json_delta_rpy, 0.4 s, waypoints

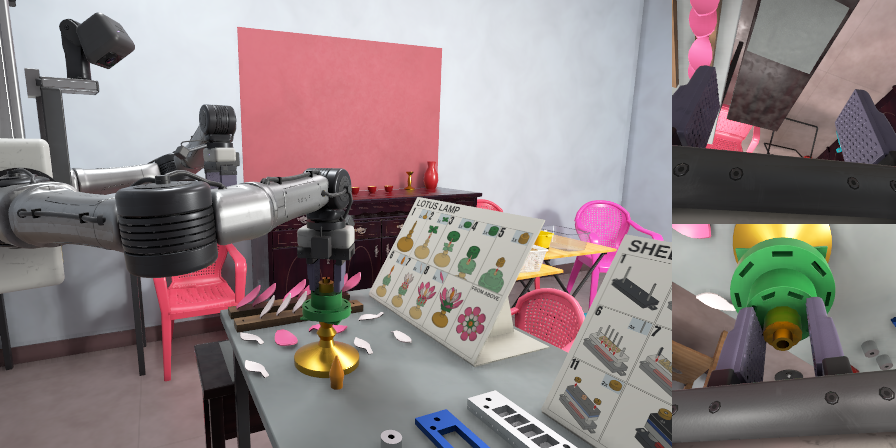R 483 -454 935, 0 -1 -100, 68 -74 1, 35. L 449 -18 1077, 0 0 -100, 0 100 0, 94. Base. Camera 66 -1083 1178, 56 81 -17, 82 -57 0

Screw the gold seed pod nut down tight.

{"right": {"position": {"x": -0.6, "y": 0.2, "z": -0.6}, "rotation": {"roll": 0.1, "pitch": 0.2, "yaw": 18.7}}, "left": {"position": {"x": -0.2, "y": 0.1, "z": -0.1}}}
